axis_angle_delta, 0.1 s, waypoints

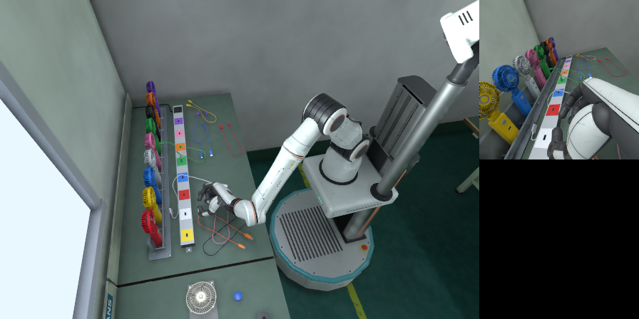R 702 15 95, 77 -13 -62, -17 -99 1, 10, tips 24 44 155, 25 89 157, 9 62 105, -14 57 94, -30 55 85. Base. Camera 675 661 1137, -15 -62 -77, -97 24 -1

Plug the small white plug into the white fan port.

position: -0.2 -0.3 0.9; rotation: -0.96 -0.28 0.01 0.3; gripper: 0.5; thumb: 0.1 0.4 -0.1; index: 0.1 -0.3 -0.1; middle: 0.0 0.0 -0.1; ring: 0.0 0.0 -0.1; little: 0.1 0.1 -0.1
base: 0.0 0.0 0.0
